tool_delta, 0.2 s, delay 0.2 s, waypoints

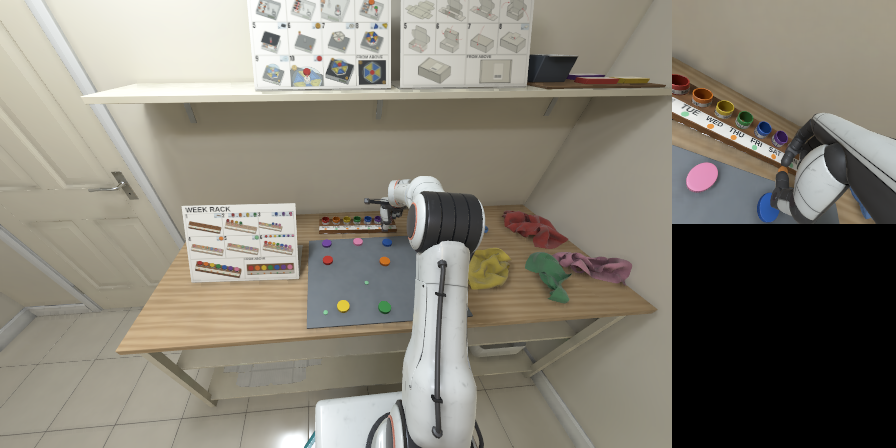R 219 656 795, 0 100 -1, 13 1 99, 2, tips 24 48 155, 26 81 157, 9 63 92, -14 60 82, -30 59 74. Base. Camera 736, 0 63 78, 100 0 0

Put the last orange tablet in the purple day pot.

R514580496499500512499t501505498i501495497m500500501r500500500l501500500 B500500500
